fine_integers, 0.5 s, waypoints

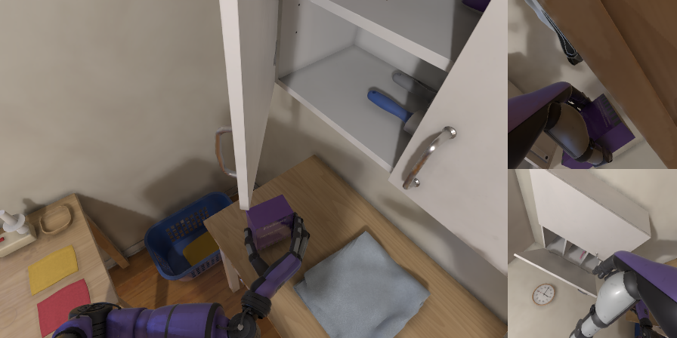R 487 -34 1613, -27 96 11, 96 28 -7, 168, tips 26 -19 216, 37 182 218, 7 183 219, -22 184 213, -49 181 180. L 761 526 964, 39 92 1, -92 39 -1, 140, tips 30 -6 219, 37 -177 220, 7 -168 219, -22 -169 213, -48 -170 185. Camera 448 161 1919, 35 51 -79, 81 -58 -1
48738,-3441,161262,-9702,-11957,-9945,16800,2619,-1850,21619,3687,18235,21832,696,18310,21929,-2191,18380,21281,-4910,18072,18004,76066,52558,96399,-9108,13577,9043,13999,3009,-602,21879,3726,-17693,22003,742,-16750,21947,-2185,-16876,21335,-4845,-16981,18514

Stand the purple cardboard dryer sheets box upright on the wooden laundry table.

48689,-3513,161303,-9683,-11961,-9961,16800,2613,-1848,21619,3689,18233,21832,691,18310,21930,-2195,18379,21282,-4913,18070,18005,76020,52450,95474,-9089,13708,9053,12500,2656,-3410,21877,3598,-16410,22396,722,-15774,21950,-2191,-16673,21360,-4844,-16984,18512
